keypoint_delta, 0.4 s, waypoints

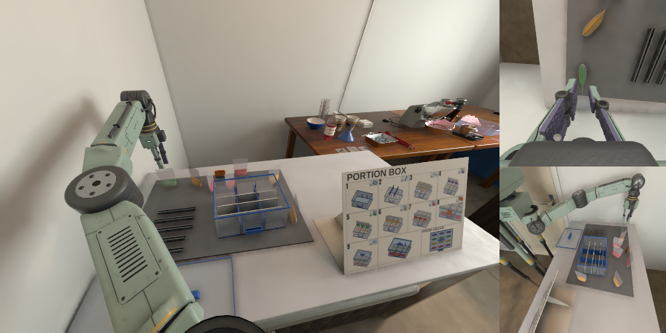R -368 402 565, 0 100 0, 24 0 -97, 20. Base. Camera 543, 0 60 80, 100 0 0

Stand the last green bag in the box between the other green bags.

R502539501498501501497501501 B500500500
